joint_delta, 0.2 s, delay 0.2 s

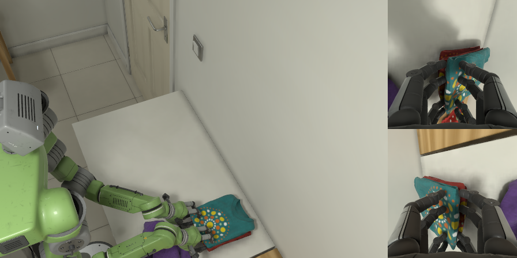R joints 2 -19 18 104 159 72 -24, 534 -224 69, 67 -5 -74, -74 -5 -67, 25, tips 18 -21 146, 18 20 146, -18 20 146, -18 -20 146. L joints -46 2 18 80 128 81 27, 533 -106 67, 67 -5 -74, 74 5 67, 23, tips 18 19 147, 18 -19 147, -18 -20 147, -18 20 147. Torso joints 742. Base. Camera 142 -772 1658, 29 53 -79, 90 -43 5

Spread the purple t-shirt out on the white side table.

R502474503525501502497500t500500500i500500501m500500500r500500500 L484480508520487519503501t500500500i500500500m500500500r500500500 B500500500
